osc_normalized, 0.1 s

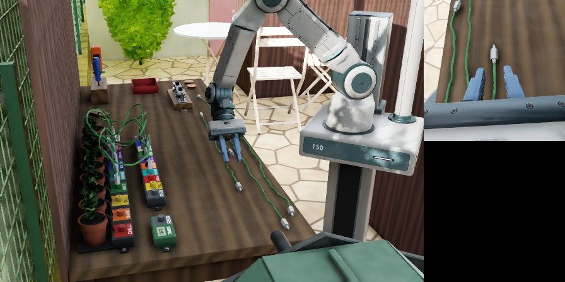R 362 -277 67, 57 47 -67, 64 -77 0, 29. Base. Camera 1598 255 699, -83 -40 -39, -44 90 0

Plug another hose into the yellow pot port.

[0.057, 0.043, -0.026, 0.002, -0.001, -0.016, 0.48, 0.000, 0.000, 0.000]
